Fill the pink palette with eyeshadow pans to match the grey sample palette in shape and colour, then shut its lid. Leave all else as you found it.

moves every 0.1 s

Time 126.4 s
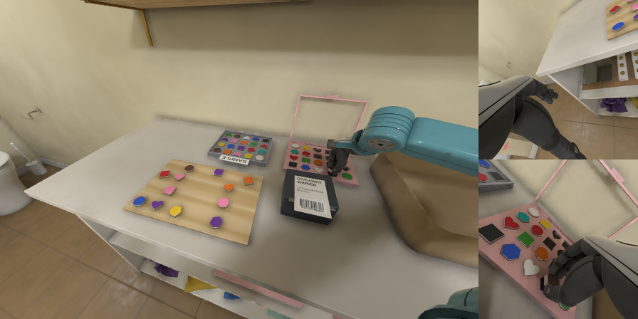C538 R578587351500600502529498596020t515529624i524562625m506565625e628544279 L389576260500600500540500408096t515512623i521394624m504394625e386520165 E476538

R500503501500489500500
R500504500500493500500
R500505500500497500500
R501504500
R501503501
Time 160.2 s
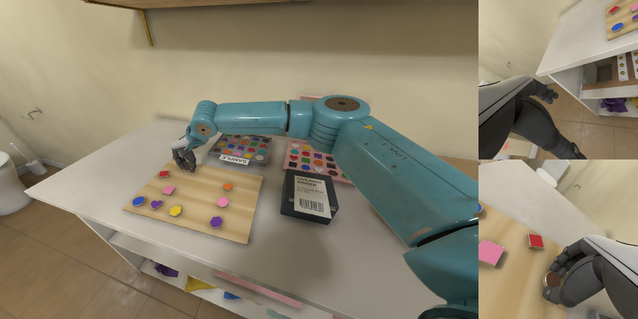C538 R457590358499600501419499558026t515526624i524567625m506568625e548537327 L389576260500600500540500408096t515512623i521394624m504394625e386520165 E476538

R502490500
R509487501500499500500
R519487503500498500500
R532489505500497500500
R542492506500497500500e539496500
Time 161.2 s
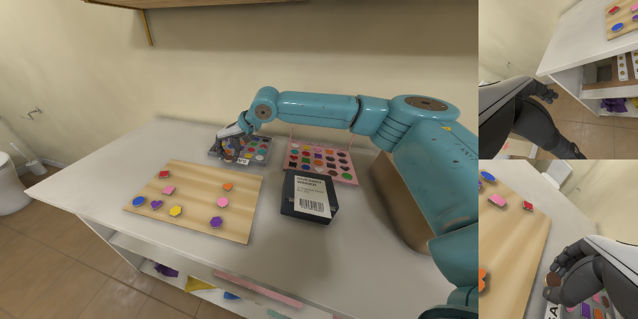C538 R492583363498600502415497552026t515526624i524567625m506567625e581536323 L389576260500600500540500408096t515512623i521394624m504394625e386520165 E476538

R553500508499497499500e538504485
R553500507500497500500e538504482
R553501508500497500500
R553501508
R554500508499497499500
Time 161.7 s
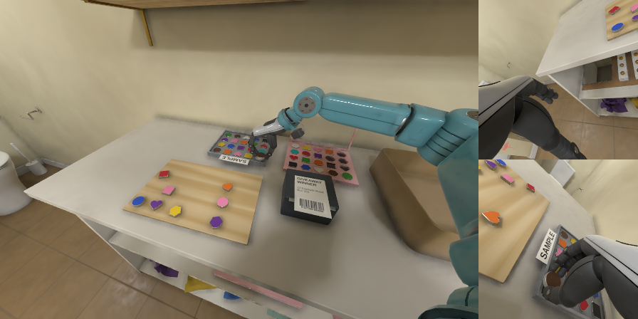C538 R523584367498600501412498548026t515526624i524567625m506567625e601539313 L389576260500600500540500408096t515512623i521394624m504394625e386520165 E476538

R554500508
R553500508500497500500
R553500508500497500500
R553500508500497499500
R553500508500497499500
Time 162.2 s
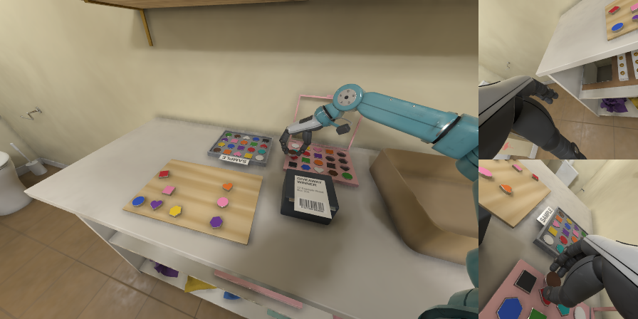C538 R552583371498600501410498543026t515526624i524567625m506567625e613542303 L389576260500600500540500408096t515512623i521394624m504394625e386520165 E476538

R553500507500497500500
R554500507500497500500
R554500508500497499500
R553501508500498499500e503498497
R552500508500498500500e500495501
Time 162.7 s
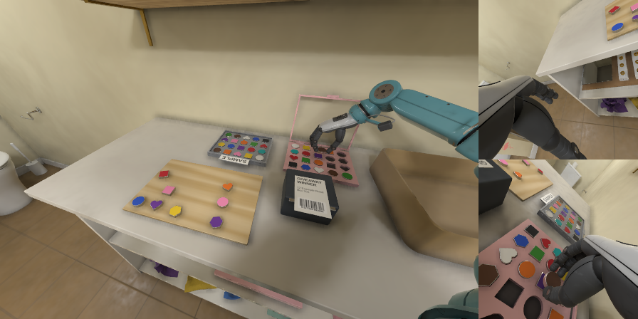C538 R580584374498600501408498538026t515526624i524567625m506567625e617542299 L389576260500600500540500408096t515512623i521394624m504394625e386520165 E476538

R550501507500497500500e496497505
R546504507500497499500
R536508506500498499500
R525509504500498499500
R513506502i499497499m501497499
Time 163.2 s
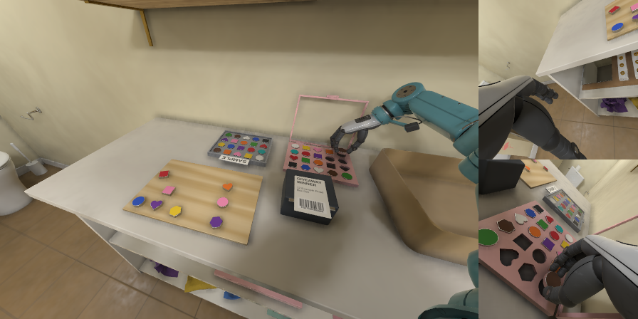C538 R599586377498600501406498534026t515526624i524567625m506567625e613542303 L389576260500600500540500408096t515512623i521394624m504394625e386520165 E476538

hold
hold
R500500500i500498500
R500501500t500504499i500499500
R501503500
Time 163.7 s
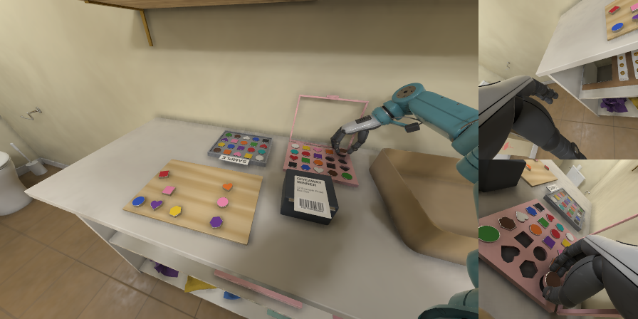C538 R600587377498600501406498534026t515526624i524567625m507567625e613542303 L389576260500600500540500408096t515512623i521394624m504394625e386520166 E476538

R501505499
R501505500
R501504500t500503500m500498500
R500503500t500501500i500499500m500499500
Rt500499500i500501500m500501500
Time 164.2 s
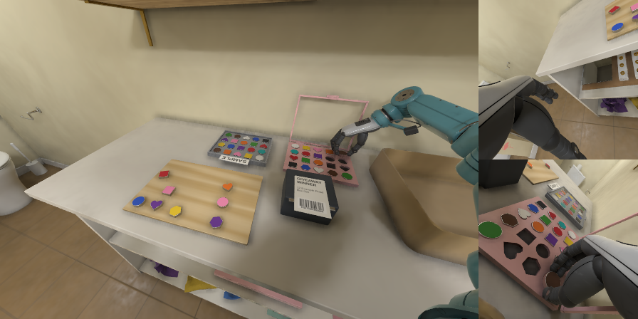C538 R600589377498600501406498534027t515525624i524567625m507568626e613543303 L389576260500600500540500408096t515512623i521394624m504394625e386520165 E476538

Rt500499500i500502500
Rt500498500i500503500m500502500
Rt500498500i500503500m500503500
Rt500496500i500503500m500504500
Rt500497500i500503500
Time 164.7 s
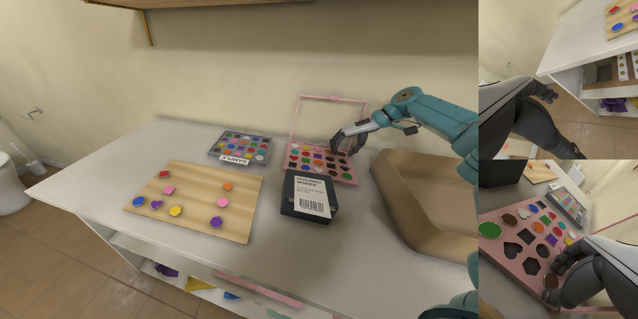C538 R600589377498600501406498534034t515522624i524571625m507572626e613543303 L389576260500600500540500408096t515512623i521394624m504394625e386520166 E476538

hold
hold
R500499500i500501500
R500495500
R499491500
R493489497500499500500
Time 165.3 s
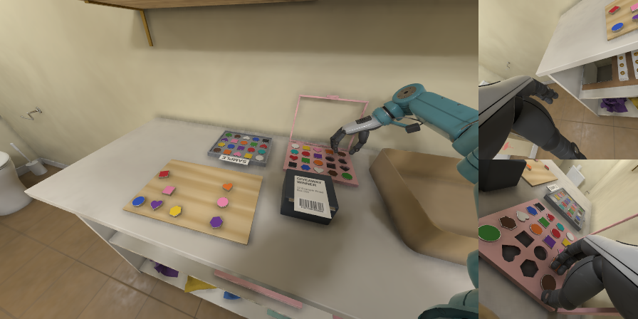C538 R600587377498600501406498534037t515520624i524573625m507573626e613542303 L389576260500600500540500408096t515512623i521394624m504394625e386520166 E476538

R486487494
R475485489
R465483486
R457482483500499500500
R454482482
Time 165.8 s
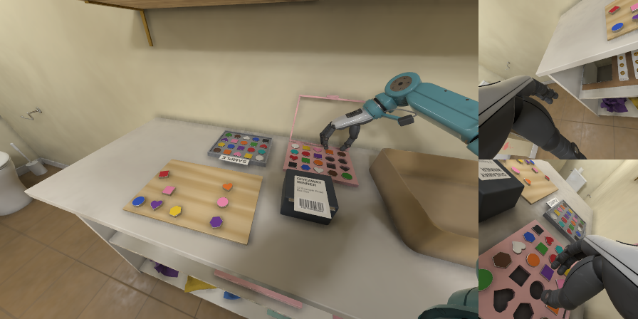C538 R583578370499600501406499533037t515520624i524573625m507573626e618541297 L389576260500600500540500408096t515512623i521394624m504394625e386520166 E476538

R453481482
R452481482
R452482483500499501500
R452482484
R451482485e492492511
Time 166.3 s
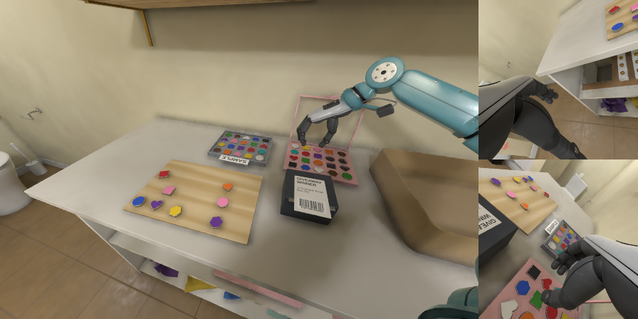C538 R560569362499600501405499532037t515520624i524573625m507573626e618540297 L389576260500600500540500408096t515512623i521394624m504394625e386520166 E476538

R451483485499499501500e489489514
R450487485
R450493485500499500500
R449497486
R448499486500499500500
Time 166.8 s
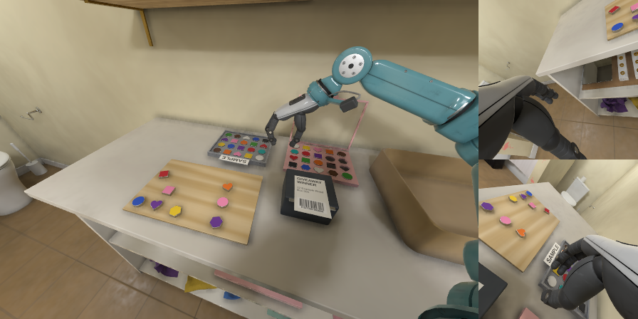C538 R530563354499600501405499531037t515520624i524573625m507573626e610536306 L389576260500600500540500408096t515512623i521394624m504394625e386520166 E476538

R447500486
R448501486500499501500e473492520
R449504487e473491518
R449508487500499501500
R449514487
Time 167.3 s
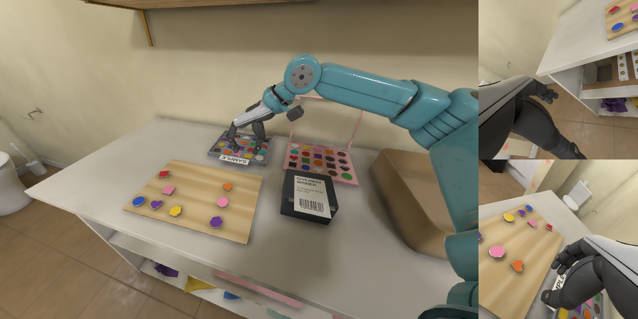C538 R503566347499600500404499529037t515520624i524573625m507573626e595532316 L389576260500600500540500408096t515512623i521394624m504394625e386520166 E476538

R450517488
R451518488e464497515
R451518488500499500500
R451517488
R451518487
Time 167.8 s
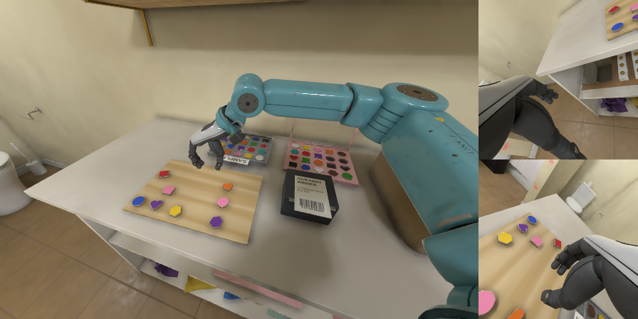C538 R476575340499600500404499528037t515520624i524573625m507573626e574531325 L389576260500600500540500408096t515512623i521394624m504394625e386520165 E476538

R452518487501499501500
R452518487e457503504
R454517487
R458516488
R468514491500499501500
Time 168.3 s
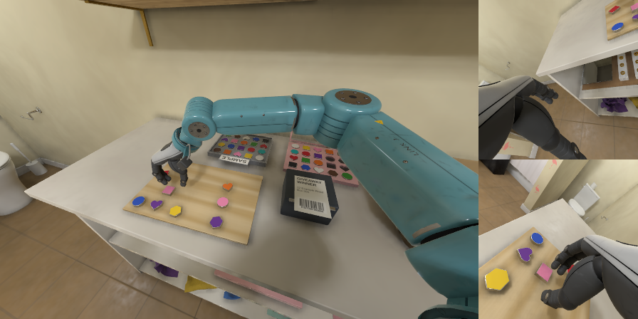C538 R453585334499600501404499527037t515520624i524573625m507573626e551534327 L389576260500600500540500408096t515512623i521394624m504394625e386520166 E476538

R478510494
R489505496
R497502499
R500500500500500500500
hold
R500500500
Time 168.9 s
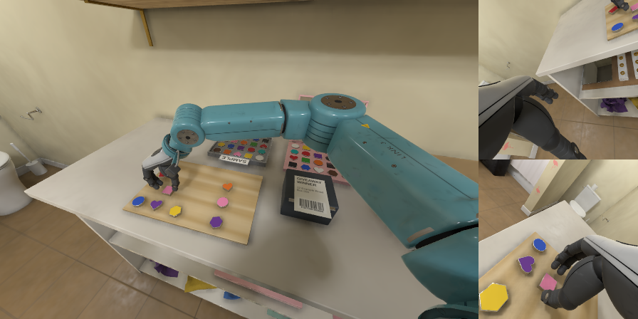C538 R448587333498600500404498526037t515520624i524573625m507573626e545536326 L389576260500600500540500408096t515512623i521394624m504394625e386520165 E476538

R500504501
R500508501
R500509501
R500508500
R500506500
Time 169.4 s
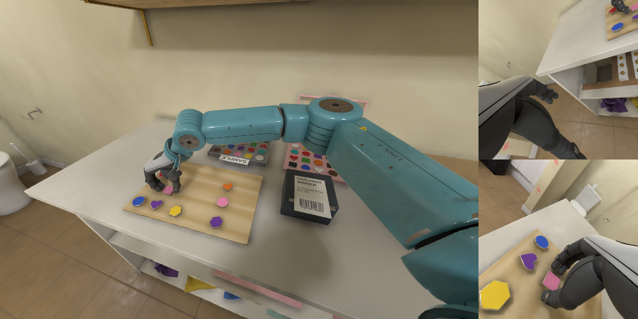C538 R448590333498600500404498526037t515520624i524573625m507573626e545538327 L389576260500600500540500408096t515512623i521394624m504394625e386520165 E476538

hold
R500501500
Rt500503500i500498500m499496499
Rt500509500i500492500m499494499
Rt500510500i500490500
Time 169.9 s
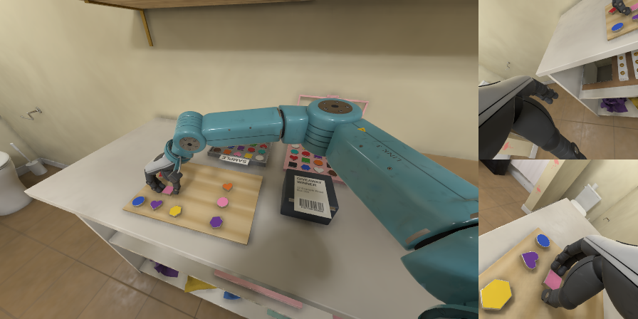C538 R448591333498600500404498526032t515523624i524570625m506570625e545538327 L389576260500600500540500408096t515512623i521394624m504394625e386520165 E476538

Rt500505500i500495500m500495500
Rt501499500i500501500m500499501
Rt501504499i499498500m500499500
Rt501507498i499497499m500499499
Ri499496499m500498499
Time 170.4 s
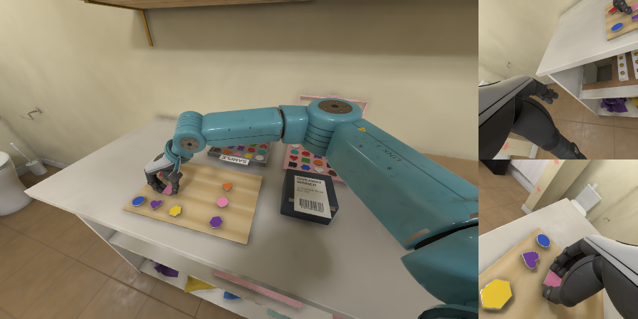C538 R448591333498600500404498526025t515527624i524567626m506568625e545538327 L389576260500600500540500408096t515512623i521394624m504394625e386520165 E476538

Ri500496499
R500499500
R500498500
R500494500
R501491501
R508488505500501500500e508490500
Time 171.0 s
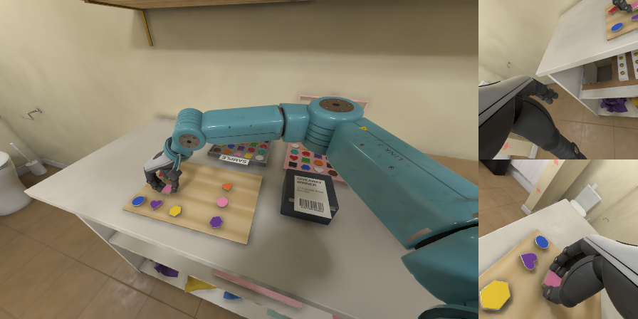C538 R448589333498600500404498526025t515527624i524567626m506568625e545537327 L389576260500600500540500408096t515512623i521394624m504394625e386520165 E476538

R518487509
R530488514
R540492519
R547496521500501500500
R551499521e547500497
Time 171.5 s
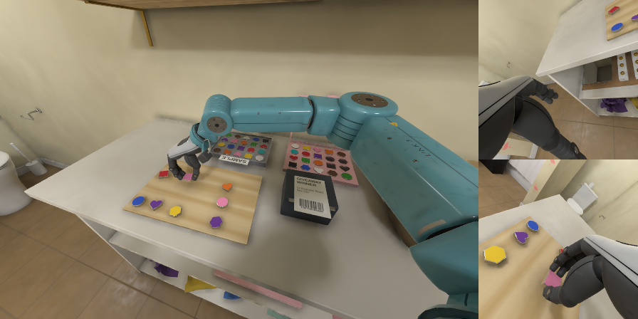C538 R463584340498600501404498527025t515527624i524567626m506568625e562536327 L389576260500600500540500408096t515512623i521394624m504394625e386520166 E476538

R552500521
R553500520500501499500
R553500518
R554500517
R554500516499501500500
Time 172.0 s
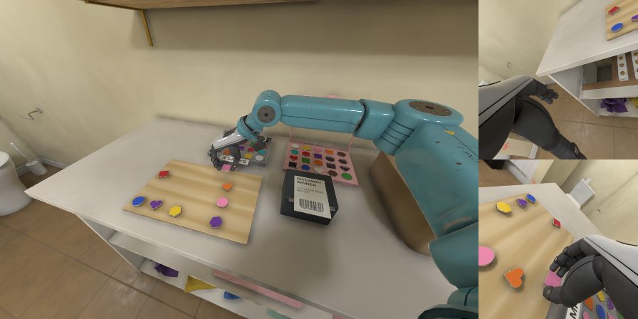C538 R494584351498600501404498529025t515527624i524567626m506568625e586538322 L389576260500600500540500408096t515512623i521394624m504394625e386520166 E476538

R555500514e539502481
R555500513500501499500
R555500512
R555501511500501500500
R555501510
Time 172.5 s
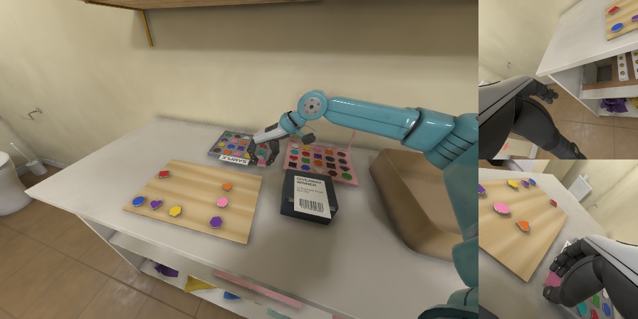C538 R523584358498600501405498531025t515527624i524567626m506568625e605540310 L389576260500600500540500408096t515512623i521394624m504394625e386520166 E476538

R555500509500501500500
R556500507
R556500506499501499500
R556499505
R556500503500501499500t500505499m500497499
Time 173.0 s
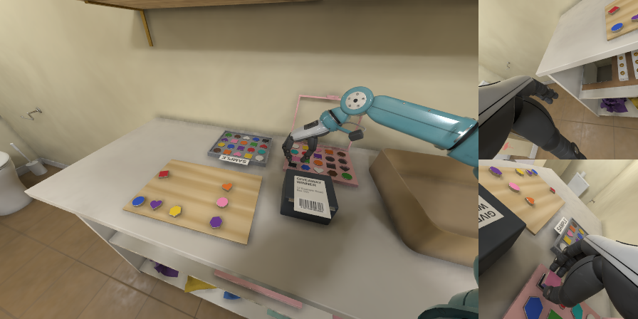C538 R553584361498600500405498532025t515527624i524567626m506568625e618542298 L389576260500600500540500408096t515512623i521394624m504394625e386520166 E476538

R556500502
R553501501500501500500
R548504500
R538507499500501499500
R526509499500501499500
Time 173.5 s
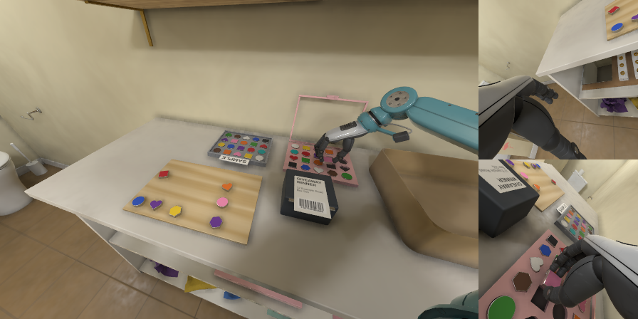C538 R579585361498600501406498533025t515526624i524567626m507567625e624543288 L389576260500600500540500408096t515512623i521394624m504394625e386520166 E476538

R513507500
R505503500
hold
hold
R499502500500501500500
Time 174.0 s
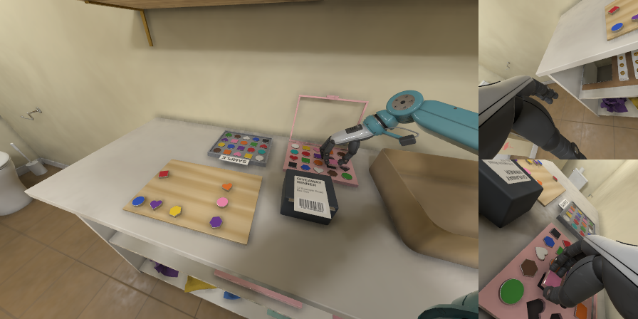C538 R583587361499600501406498534025t515526624i524566626m507567625e624543287 L389576260500600500540500408096t515512623i521394624m504394625e386520166 E476538

R499504499500502500500
R500505499
R500505499t500504499i500497499
Rt500501500i500499500m500499500
R500501500t500499500i500501500m500501500
